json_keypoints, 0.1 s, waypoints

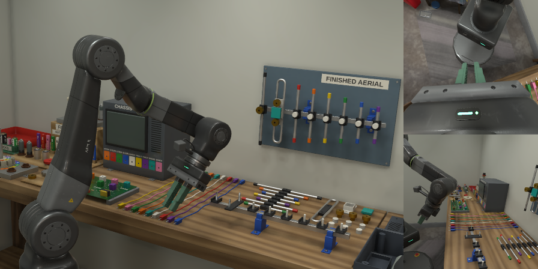R 371 40 127, -54 -16 -83, -51 84 17, 16. Base. Camera 99 -1245 644, 26 94 -24, 97 -25 4
{"arm": {"points": [436.2, 59.2, 225.8, 380.4, 24.6, 123.7, 362.2, 54.8, 129.7]}, "base": [0.0, 0.0, 0.000]}

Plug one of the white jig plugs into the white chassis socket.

{"arm": {"points": [442.1, 101.3, 215.6, 385.8, 60.4, 116.3, 366.0, 89.6, 121.9]}, "base": [-0.1, 0.4, 0.000]}
